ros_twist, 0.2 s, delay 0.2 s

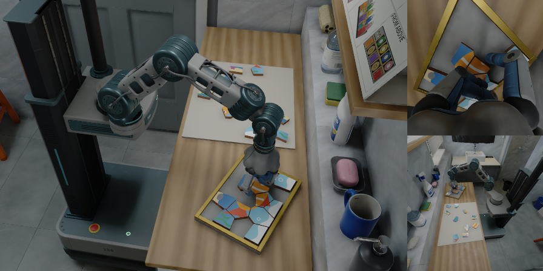R 582 -259 54, 0 0 -100, 86 -51 0, 0, tips 0 22 127, 43 0 158, 0 -18 94, -43 0 157. Base. Camera 537 -1071 1047, -11 70 -71, 99 17 2

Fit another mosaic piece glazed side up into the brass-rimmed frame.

twist: {linear: {x: -0.096, y: 0.215, z: 0.022}, angular: {x: 0.00, y: 0.00, z: 0.00}}
gripper: {position: 0.000}
thumb: {thumb_x: 0.000, thumb_y: 0.000, thumb_z: 0.000}
index: {index_x: 0.000, index_y: 0.000, index_z: 0.000}
middle: {middle_x: 0.000, middle_y: 0.000, middle_z: 0.000}
ring: {ring_x: 0.000, ring_y: 0.000, ring_z: 0.000}
cmd_vel: {linear: {x: 0.000, y: 0.000}, angular: {z: 0.00}}
